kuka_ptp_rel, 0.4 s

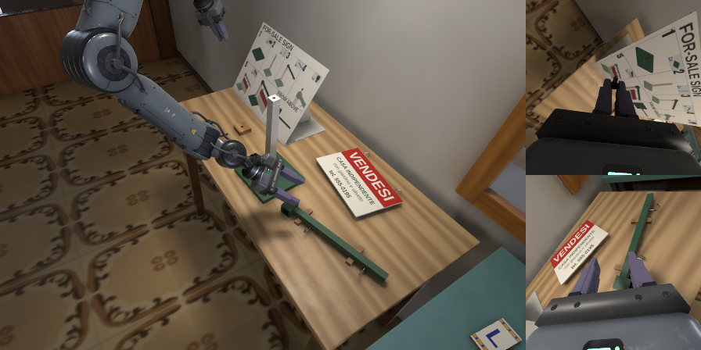R joints -40 35 -17 86 35 -3 -113, 256 -485 125, 78 -32 -54, -51 -82 -25, 52. L joints -46 27 -35 134 49 -53 -128, 196 207 250, 43 4 -90, 78 -53 34, 12. Torso joints 631. Base. Camera 2 -992 790, 20 65 -74, 96 -27 3

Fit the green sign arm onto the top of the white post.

R: PTP_REL {A1 4.43, A2 1.83, A3 5.90, A4 3.01, A5 -13.47, A6 -21.16, A7 4.84}
L: PTP_REL {A1 -0.03, A2 0.00, A3 -0.01, A4 0.08, A5 0.09, A6 -0.02, A7 -0.11}
L: GRIP(0.0)
